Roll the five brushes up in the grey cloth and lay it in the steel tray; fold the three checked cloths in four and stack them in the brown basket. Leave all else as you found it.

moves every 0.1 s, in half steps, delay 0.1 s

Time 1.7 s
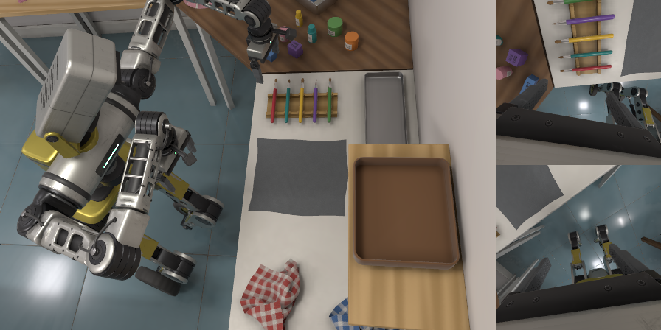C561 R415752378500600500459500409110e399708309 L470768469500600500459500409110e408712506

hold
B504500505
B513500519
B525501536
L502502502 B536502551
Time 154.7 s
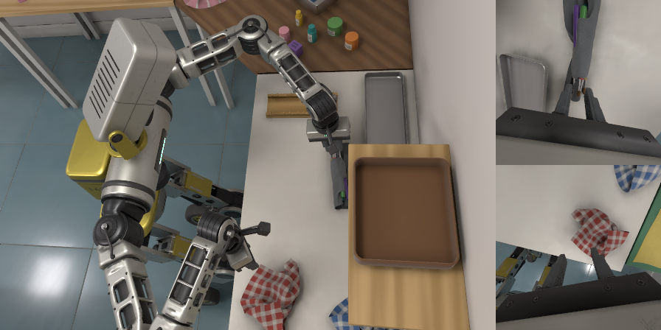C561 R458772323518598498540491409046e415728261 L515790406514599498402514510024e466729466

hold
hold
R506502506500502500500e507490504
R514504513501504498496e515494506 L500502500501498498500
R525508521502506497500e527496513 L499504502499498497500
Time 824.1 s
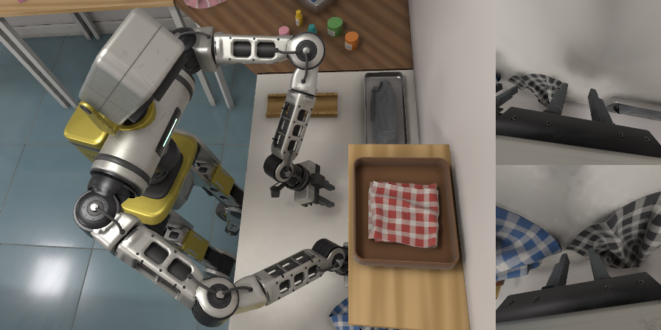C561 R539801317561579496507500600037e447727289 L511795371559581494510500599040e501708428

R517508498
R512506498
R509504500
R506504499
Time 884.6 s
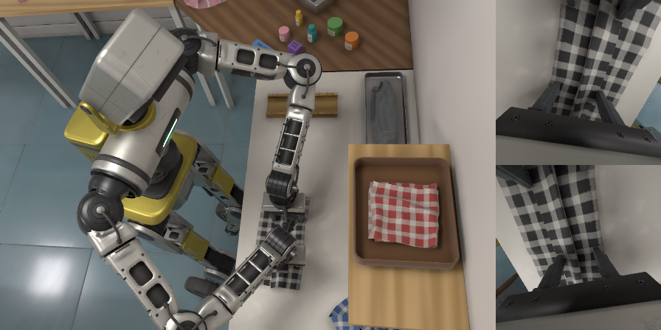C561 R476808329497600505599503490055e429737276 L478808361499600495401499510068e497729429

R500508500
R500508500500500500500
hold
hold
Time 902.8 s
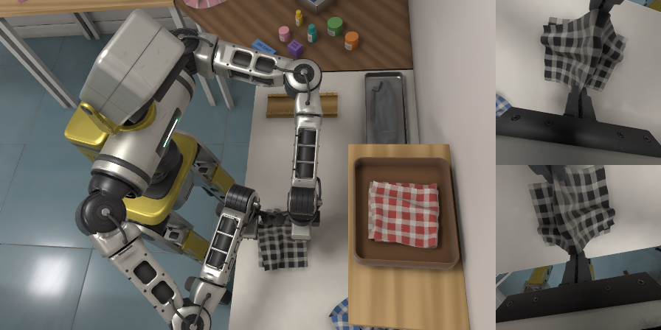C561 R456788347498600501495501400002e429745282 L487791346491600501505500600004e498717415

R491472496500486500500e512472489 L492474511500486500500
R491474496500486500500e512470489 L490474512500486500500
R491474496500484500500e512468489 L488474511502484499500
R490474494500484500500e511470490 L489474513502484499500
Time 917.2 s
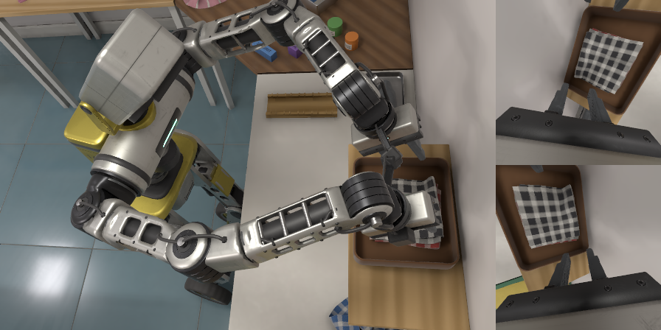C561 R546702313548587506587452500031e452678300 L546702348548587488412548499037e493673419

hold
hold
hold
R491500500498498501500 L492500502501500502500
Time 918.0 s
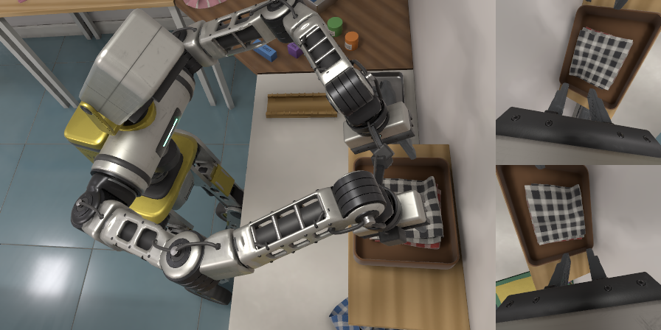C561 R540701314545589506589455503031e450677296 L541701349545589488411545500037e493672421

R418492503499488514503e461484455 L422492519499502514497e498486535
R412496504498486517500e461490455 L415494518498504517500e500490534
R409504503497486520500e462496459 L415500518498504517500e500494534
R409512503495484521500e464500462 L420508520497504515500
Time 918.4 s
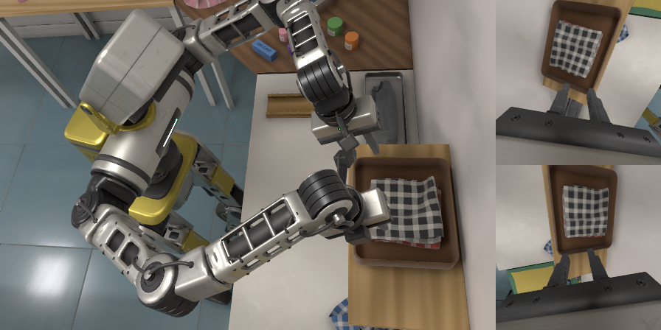C561 R523700315535593509593464512034e442675286 L524700353535593485407536501034e492669429

R411520502495482521500e468504465 L423514520497504515500
R412530501493480522500e470504468 L427520520495504516500
R416538499492480523500 L431526519495504516500
R418544498489480522500 L435532518494504514500
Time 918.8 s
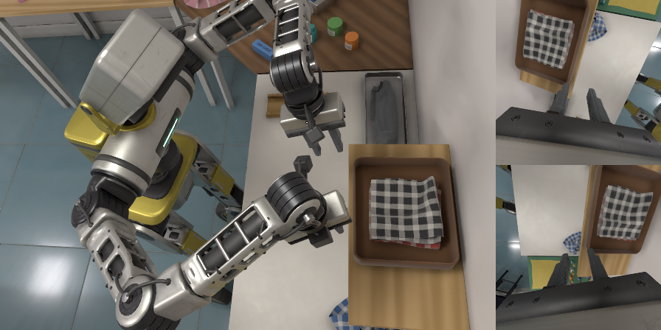C561 R503705315520598507594479527034e434675278 L507703358525595481403526503034e493670437

R419548497489478522500 L437534517494506514500
R427552498488478524500 L444536518493504513500
R437558497487478523500 L454536515492504511500
R451564497486478521500 L465540516492504511500
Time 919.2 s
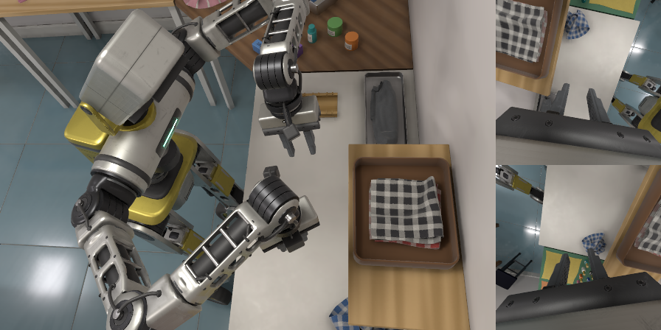C561 R487716314503600500590497543034e429679273 L494711362515596476402517505034e494674444

R461568495486478521500e505516497 L474542516493504508500
R470572495486480521500 L482546514492502506500
R478574496485478519500 L489548513492502506500e502526529
R481576494485478519500 L490548512494502506500
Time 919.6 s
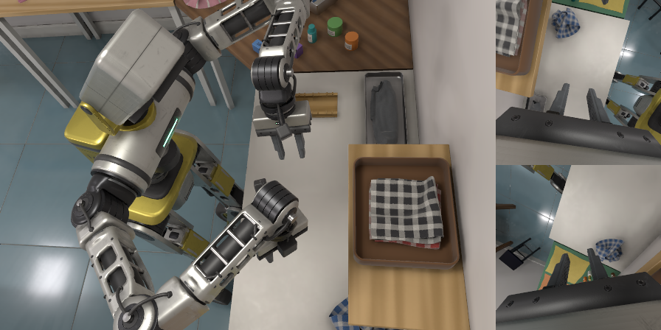C561 R478733313487598487580518558034e432684272 L489722365508595469401511507034e496682452

R483578493485478519500 L491546514494504506500
R481578494484478517500e525510516 L491546514493504504500
R483576493484478517500e527504522 L491548514491502505500
R485572492484478517500e530514523 L491546514491502505500
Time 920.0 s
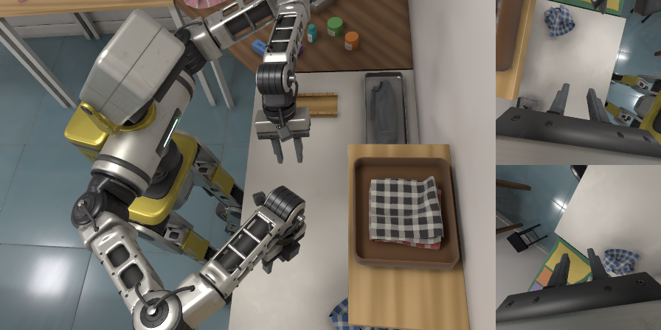C561 R475748312478594474568533566034e436688274 L487731368505593465401508508034e496687457

R486572494484478517500 L492546511493502504500
R492570493483478516500 L493546508494502506500
R498564492484478513500 L495546507494502506500
R504560491483476511500 L497544508493500504500
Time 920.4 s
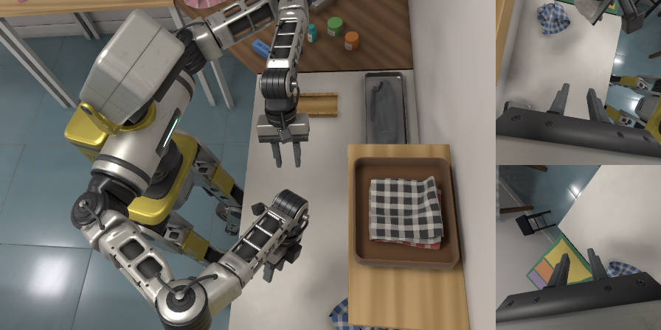C561 R472764310472587459551550570034e443693279 L485741370501591459401505509034e495695463

R511556490482474509500 L497542506493500504500
R515552490481474508500 L496542505495500503500
R518548491483474507500 L497542504495500503500
R519548490483474507500e527522538 L497542504493500504500
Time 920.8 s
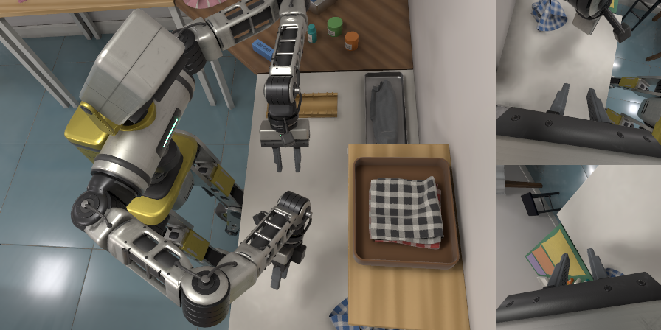C561 R475776308476578442533562571034e450700286 L485750371499589455400503509034e494701467

R522548491483474507500 L497540504493500504500
R531544490485474506500 L499538503495500503500
R542538489487476505500 L499538503495500503500
R557530488488476502500e517534536 L498536501495500503500
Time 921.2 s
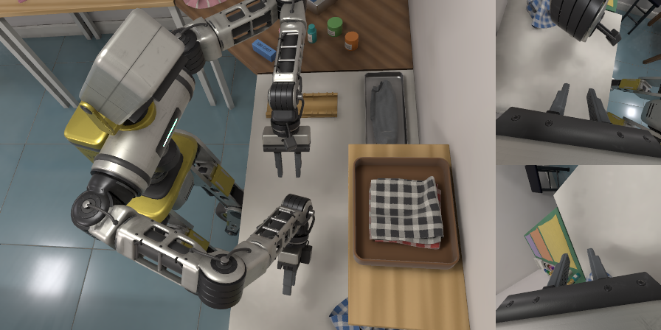C561 R481786306484569430516572567034e455706295 L484759372496587451400501509034e492707470

R569524489489476501500 L500534500494500501500e495512507
R578516486492478502500 L500530500494500501500
R586510484494480501500 L501526502494500501500
R587508486495480498500 L501524502
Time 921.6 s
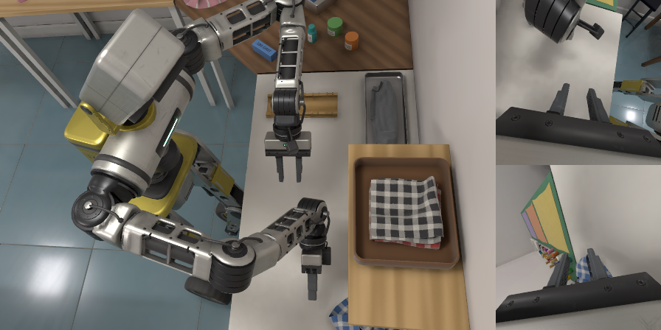C561 R496791303495563423503577563034e458712303 L484766372495585447400500509034e491710472

R585504485496482497500 L500520500496500500500
R572502487499488498500e505530527 L499516498
R557500488500492500500e501532520 L500512500498500501500
R540500490500494500500e498522513 L500506500
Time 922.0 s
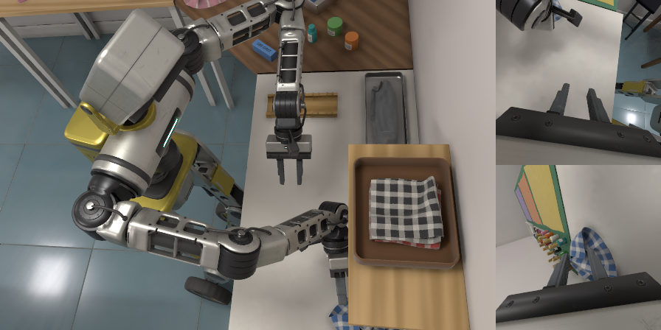C561 R513792300504561421497579561034e460717311 L484771372495583445400500509034e490713473

R527500495e499510512
R512500498 L500502500
R504500498500498500500
L500500500
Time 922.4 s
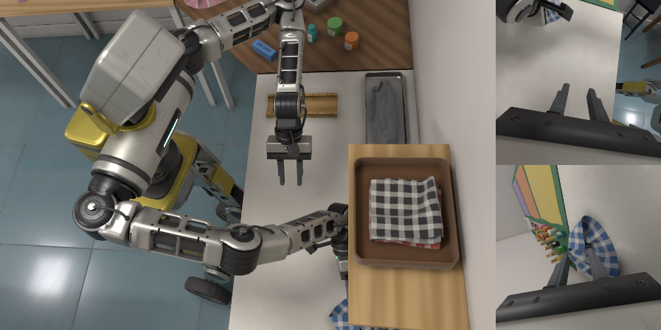C561 R518792299506561421495579561034e460720313 L484771372495583445400500509034e490714473

hold
hold
R499504498
R499508494
R501512488
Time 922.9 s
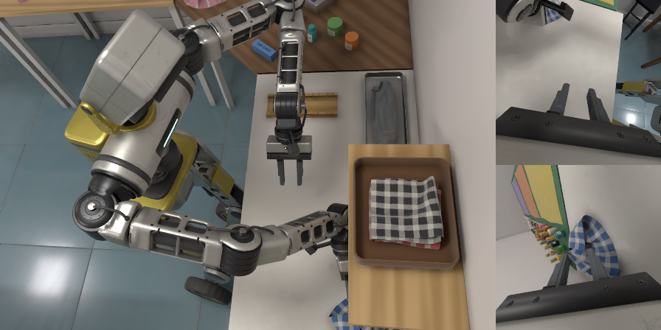C561 R518792298506561421495579561034e460721313 L484771372495583445400500509034e490714473

R501514484502500499500
R498516483
R498516483
R501514484
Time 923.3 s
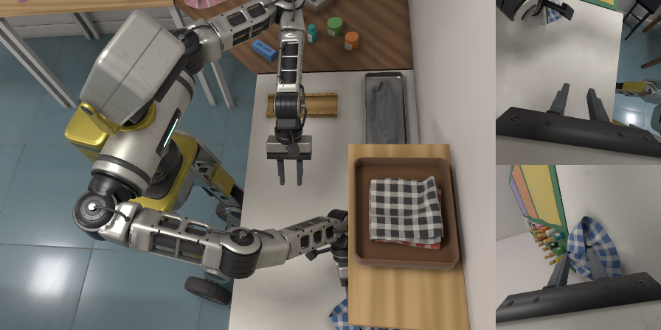C561 R518795295506562422495579562034e459723312 L484771372495583445400500509034e490714473

R501514486
R500514487
R501512488
R502508487
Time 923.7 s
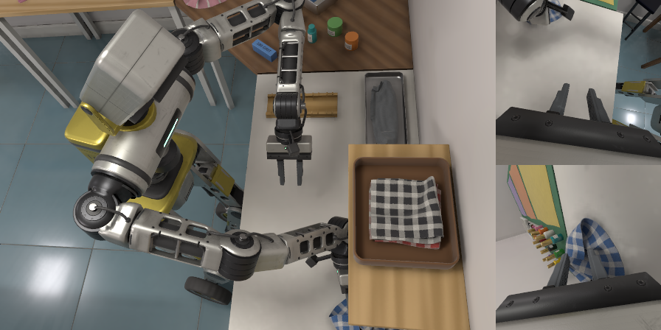C561 R518798292506562422495579562034e459725312 L484771372495583445400500509034e490714473

R501508488
R501510488
R501510488
R502508490
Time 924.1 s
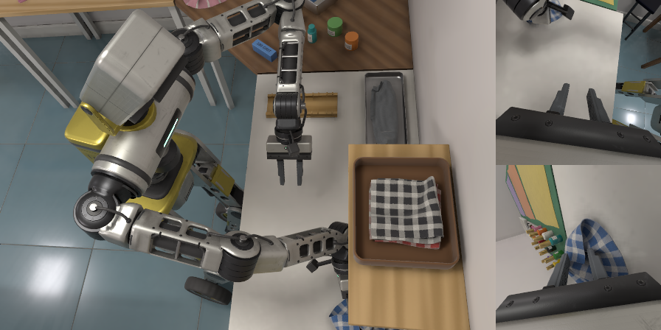C561 R518800289506562422495579562034e458727312 L484771372495583445400500509034e490714473

R501504493500500500497e493510495
hold
hold
hold
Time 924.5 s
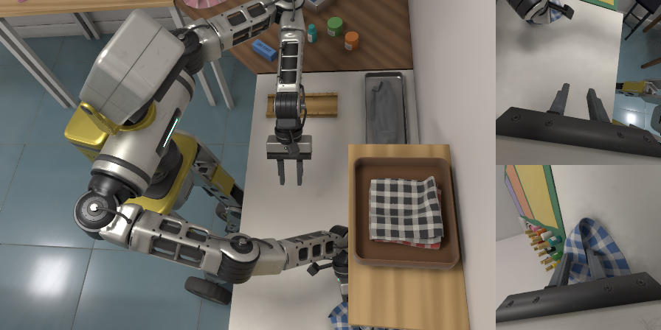C561 R518801288506562422495579562031e457728311 L484771372495583445400500509034e490713473

hold
hold
R500500500500500500490
R500500500500500500493
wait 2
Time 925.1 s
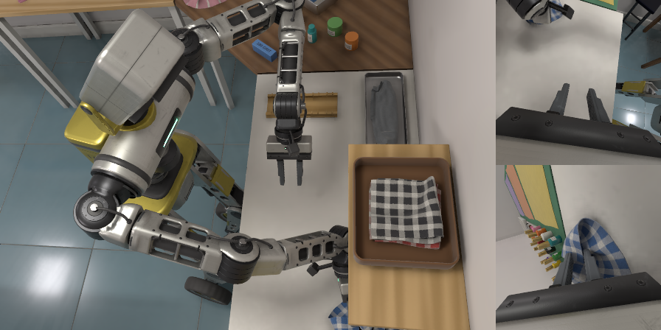C561 R518801288506562422495579562024e457728311 L484771372495583445400500509034e490713473

R500500500500500500490
hold
hold
hold
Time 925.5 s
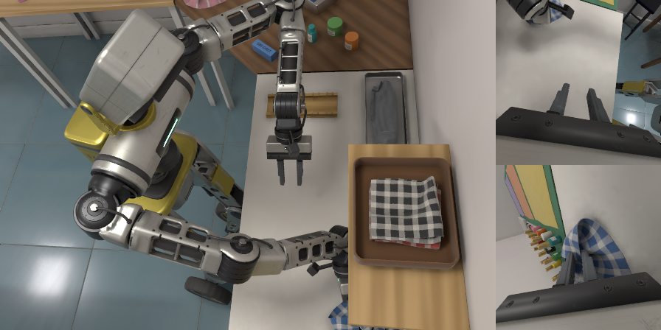C561 R518801288506562422495579562014e457728311 L484771372495583445400500509034e490713473

hold
hold
R500500500500500500486
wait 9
R498498501
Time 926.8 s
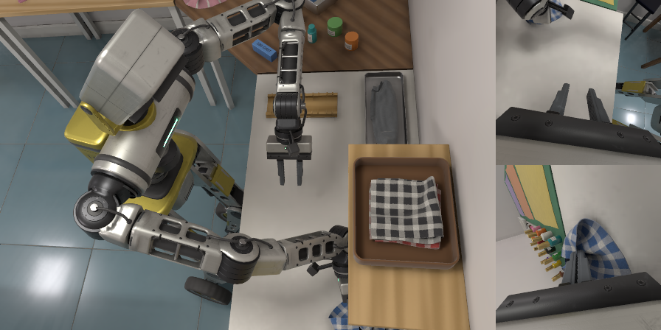C561 R518801288506562422495579562002e457728311 L484771372495583445400500509034e490713473

R497494504
R497490504
R495486507
R489482510
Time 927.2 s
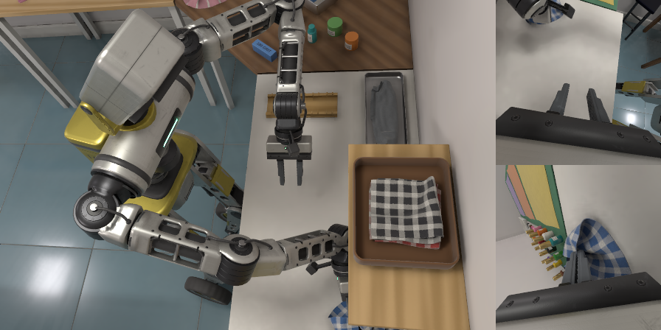C561 R517800289506562422495579562002e457727310 L484771372495583445400500509034e490713473

R484480513
R475480513500504500500
R470482516
R459486517501506502500
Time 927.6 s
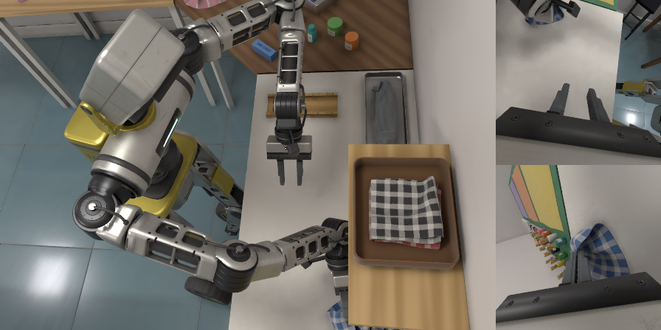C561 R513795291506562422497579562002e457723306 L484771372495583445400500509034e490713473

R453488518503508501500
R449488518503510501500
R446488517503510501500
R447488519504512500500
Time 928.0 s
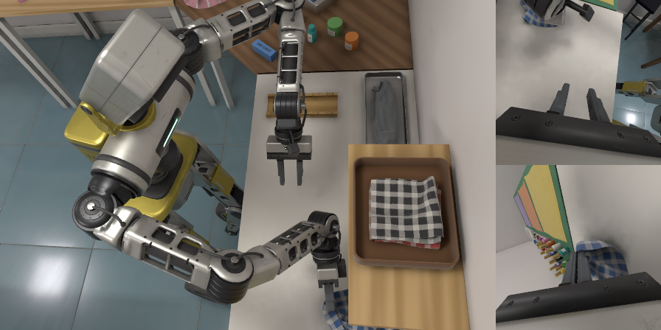C561 R503793296501563423500577563002e456719300 L484771372495583445400500509034e490713473

R447488519506516499500
R445488520507518501500e492488480
R447488519509520500500
R449486520511524499500
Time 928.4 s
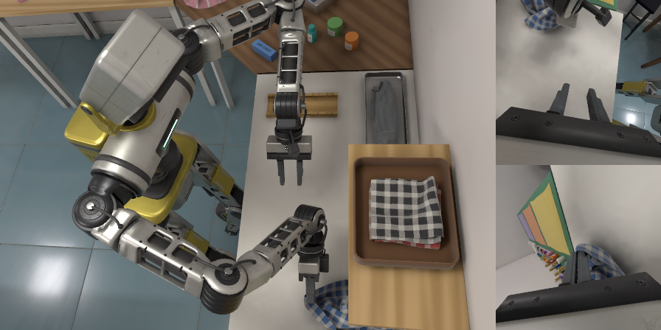C561 R489789300492568427509573567002e453716293 L484771372495583445400500509034e490714473

R451482519512526498500e488484477
R456478519513526495500e492470480
R464476517513526495500e492464481
R472474515512524493500e490464481
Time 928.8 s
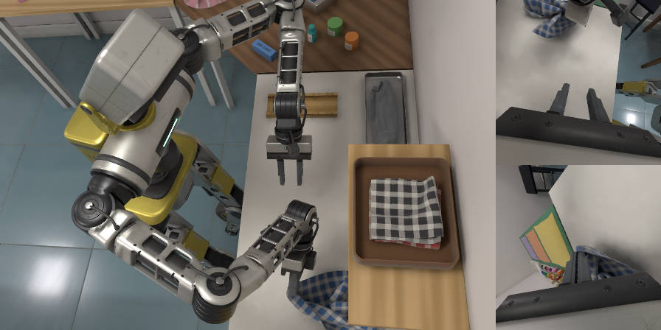C561 R481786304482574435523567571002e451713289 L484771372495583445400500509034e490713473

R478470514513524491500e490468481
R482468514513524491500e482478474
R486464512513522491500e482480474
R489462510512522489500e481470476
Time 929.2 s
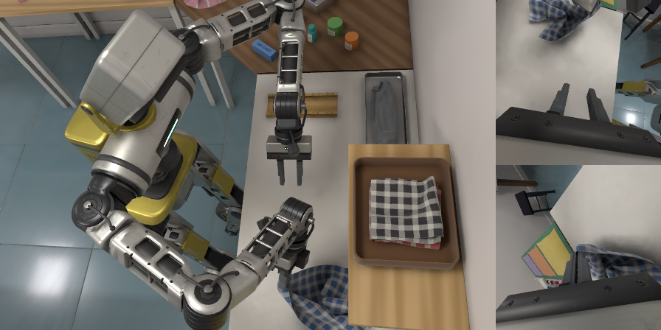C561 R476777307477582448541556571002e447705283 L484771372495583445400500509034e490713473

R488466511512522489500e483466482
R490464512512524489500e480466479
R489464510512524489500e477474478
R492462511512522489500
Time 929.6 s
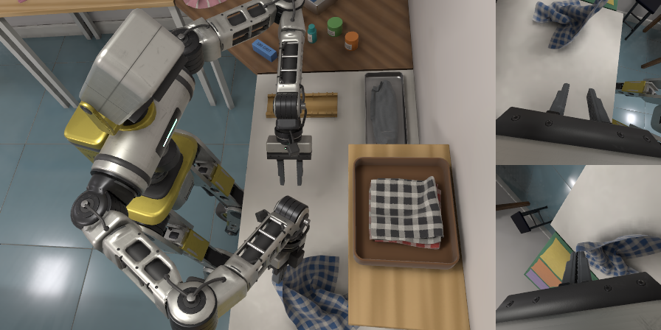C561 R473770310476589460558546567002e443698279 L484771372495583445400500509034e490713473

R492462511511522487500
R494460510510522488500
R497458511509524486500
R498458510506524486500
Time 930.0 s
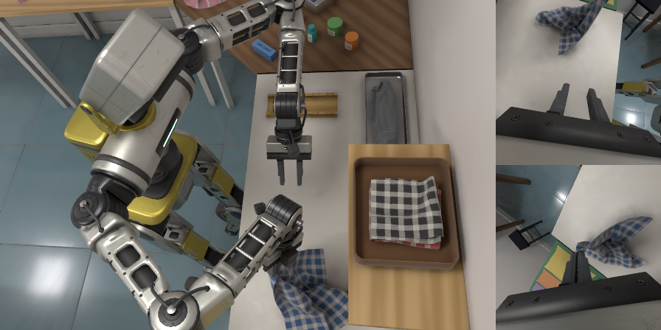C561 R472762312479593470571536561002e439696275 L484771372495583445400500509034e490713473

R500458509506522486500
R502456508506522486500
R505456509505522484500
R505454509505522484500
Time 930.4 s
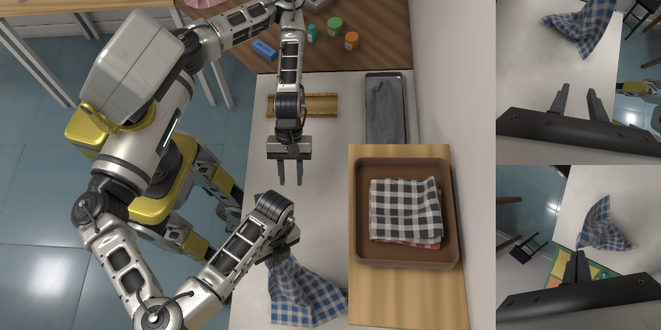C561 R472752314485596477584524549002e434692272 L484771372495583445400500509034e490713473

R503454510505522484500
R504454507505524484500
R505454509503524485500e485474497
R506452508503522485500e487470500
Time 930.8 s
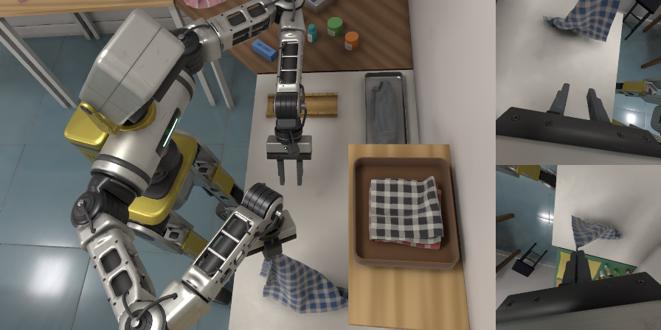C561 R473741316495598483594510532002e430686270 L484771372495583445400500509034e490713473

R506450508501522486500
R508448507501522486500
R510446506500522487500
R512446505500522487500
